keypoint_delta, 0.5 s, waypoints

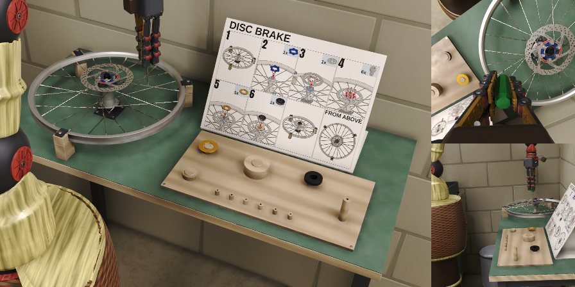R -137 747 1255, 1 100 -1, -63 1 78, 21. Base. Camera 969, 3 63 78, 100 -4 0

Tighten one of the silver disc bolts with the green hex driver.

R406502566501501520494500482 B501501500
